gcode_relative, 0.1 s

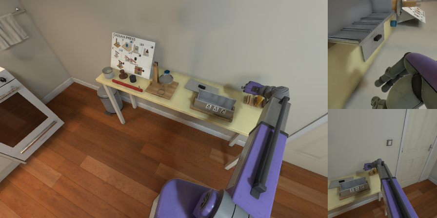R 814 -172 152, 73 -16 -67, 19 98 -3, 16, tips 15 32 122, 24 63 123, 6 63 123, -9 31 79, -18 32 70. Base. Head 16 53. Camera 28 191 818, 58 17 -80, 27 -96 0

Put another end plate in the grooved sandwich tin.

G91 G1 X5.4 Y-23.7 Z0.1 A0.0 B0.0 C0.0 S16.5
